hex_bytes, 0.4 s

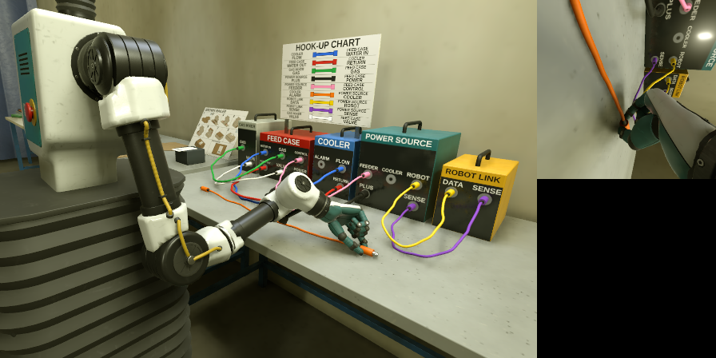R 240 366 675, 55 67 -50, 68 -1 73, 3, tips 15 34 123, 16 60 124, 6 44 67, -9 40 59, -21 39 54. Base. Camera 377, 1 28 96, 100 -3 0

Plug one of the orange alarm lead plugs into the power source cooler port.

7A380B7A97E27527C7FFF8008008008008008008018017E280180B7F27FC80D7EB800800800
